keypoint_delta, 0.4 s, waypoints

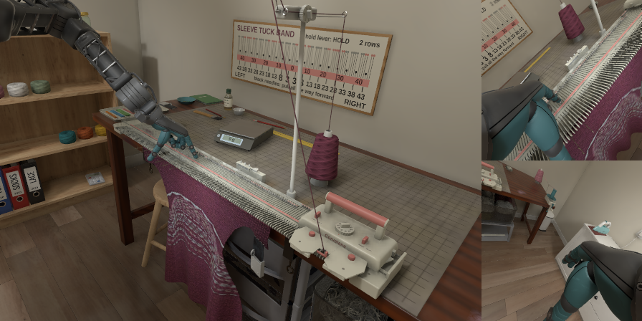R -281 217 -114, 0 100 0, 100 0 -6, 96, tips 15 -12 123, 21 106 124, 4 106 125, -13 107 122. L -176 425 885, 1 100 0, -92 1 -40, 89, tips 13 31 114, 21 -107 124, 5 -40 64, -10 -38 59. Base. Camera 1224, 2 43 90, 100 -6 0

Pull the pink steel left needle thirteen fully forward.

R500500500 L507490485503499501495501498t500500500i501502501m500501501r500500500 B500500500
